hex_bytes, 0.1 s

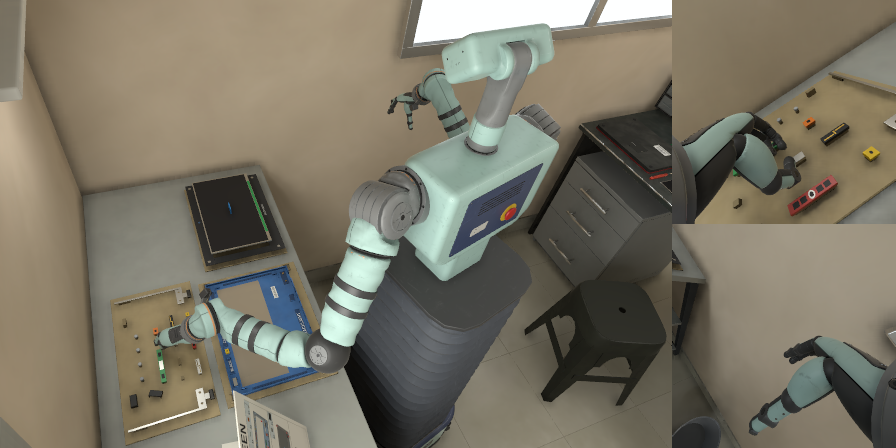R 295 943 1351, 0 100 0, -59 0 81, 81, tips 13 -10 103, 18 89 104, 3 90 105. L -301 1156 634, -10 95 28, 94 0 35, 5, tips 15 -26 91, 15 -53 92, 5 -36 62. Base. Camera 2005, 7 73 68, 100 -9 0

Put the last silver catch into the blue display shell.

8008008008008008000008008008008008008008008008008057FE83A800800800EE7800800800800800800800800800800800800
